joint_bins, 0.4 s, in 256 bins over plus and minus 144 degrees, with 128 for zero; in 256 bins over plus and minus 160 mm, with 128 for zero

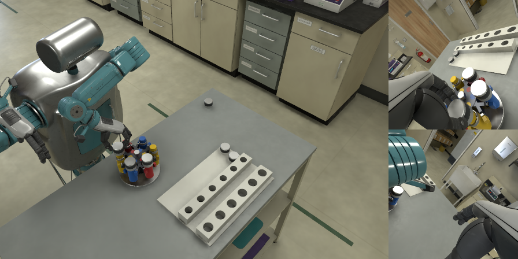R joints 143 77 -58 131 115 -116 61, 299 -314 322, 0 0 -100, 100 -1 0, 96, tips 15 -12 123, 21 106 124, 4 106 125. L joints 141 -20 -98 85 113 -108 153, 377 -82 170, 0 0 -100, -55 -83 0, 32, tips 16 -24 124, 21 -71 125, 4 -71 125. Torso joints 208. Base. Camera 1035 -568 1016, -40 59 -70, 83 56 1

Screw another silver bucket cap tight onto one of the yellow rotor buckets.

128 128 128 128 128 128 128 255 128 128 128 128 128 128 128 128 128 127 127 127 128 127 128 128 46 128 128 128 128 128 128 128 128 128 128 128 128 128
